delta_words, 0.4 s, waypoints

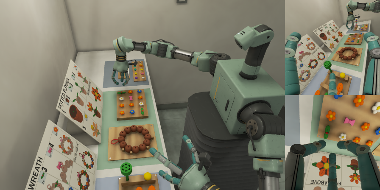R -141 750 1041, -8 99 -8, -13 -9 -99, 29, tips 0 -26 146, 18 11 145, -18 11 145. L 72 577 402, -59 7 80, 77 -23 59, 142, tips 0 82 147, 71 -41 147, -71 -41 147. Base. Camera 871, -1 63 77, 100 1 0

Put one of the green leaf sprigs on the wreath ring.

R left 15 down 39 away 17 tipaway 5 ccw 13 tipright 4 open 6t500500501i504502501m496502501 L right 0 tipaway 0 B500500500
